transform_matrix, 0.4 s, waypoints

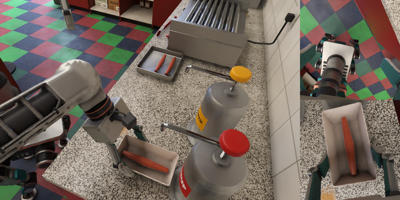R 492 -575 46, 36 -34 -87, -71 -71 -1, 91. L 414 -63 216, 0 0 -100, 0 -100 0, 144. Camera 406 -796 540, 31 60 -74, 92 -39 6
right matrix: 0.612 -0.706 0.356 0.492 -0.619 -0.708 -0.340 -0.575 0.492 -0.012 -0.871 0.046; gripper: 0.091
left matrix: 1.000 0.000 0.000 0.414 0.000 -1.000 -0.001 -0.063 0.000 0.001 -1.000 0.216; gripper: 0.144

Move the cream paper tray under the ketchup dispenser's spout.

right matrix: 0.609 -0.710 0.352 0.491 -0.617 -0.704 -0.352 -0.590 0.498 -0.003 -0.867 0.032; gripper: 0.090
left matrix: 1.000 0.000 0.000 0.414 0.000 -1.000 0.000 -0.063 0.000 0.000 -1.000 0.216
